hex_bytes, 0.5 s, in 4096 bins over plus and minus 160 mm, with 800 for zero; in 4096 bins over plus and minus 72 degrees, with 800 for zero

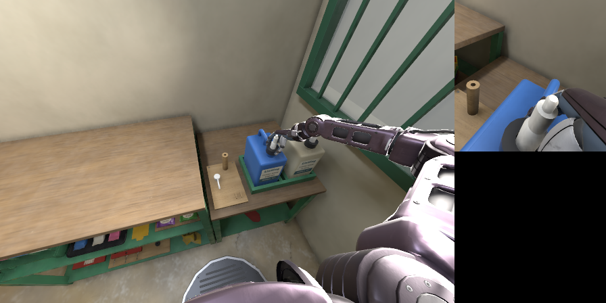R 193 475 433, -32 93 -19, -31 9 95, 44, tips 13 12 104, 21 68 105, 6 69 105, -8 34 49, -18 33 45. Base. Head -14 49. Camera 735, 0 75 66, 100 0 0

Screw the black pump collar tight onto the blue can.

8057F780667A86DC0DA3180080080080080080080080080080180C7EB7FC80D7F9800800800800800
